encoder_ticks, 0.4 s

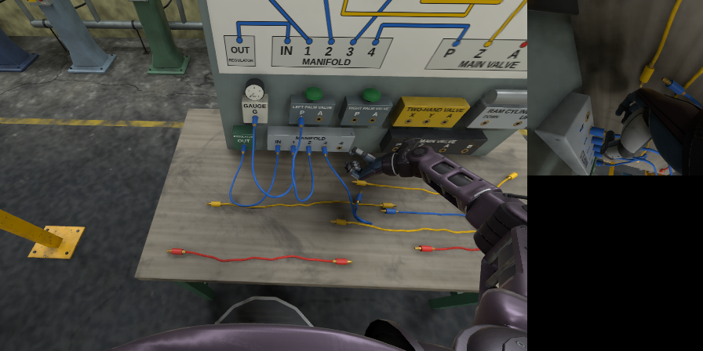R joints 50 49 -73 56 135 -48 100, 575 -243 881, 57 82 -6, -16 4 -99, 18, tips 14 18 91, 14 60 92, 5 36 62, -9 34 56, -18 33 50. Torso joints 737. Base. Head 2 56. Camera 122 -1 1446, 56 2 -83, 3 -100 0
2616,2609,1220,2686,3580,1497,3191,18,14,18,91,14,60,92,5,36,62,-9,34,56,-18,33,50,737,0,0,2048,2066,2686

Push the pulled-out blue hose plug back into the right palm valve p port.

2629,2536,1210,2648,3551,1527,3219,17,14,18,91,14,61,92,6,37,62,-8,34,56,-18,33,50,737,0,0,2048,2066,2685
